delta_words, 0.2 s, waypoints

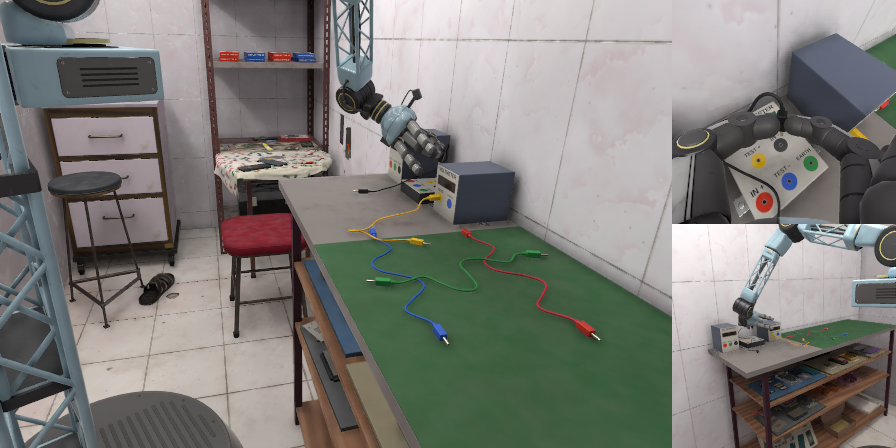R 277 270 1188, 80 49 -34, -39 -1 -92, 4, tips 0 -17 159, 30 126 156, 0 10 162, -30 125 157. Camera 1242, 1 37 93, 100 -2 0

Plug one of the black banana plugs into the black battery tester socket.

R left 1 down 13 tipnear 3 tipright 6 close 4t500507496m500487492r500501499
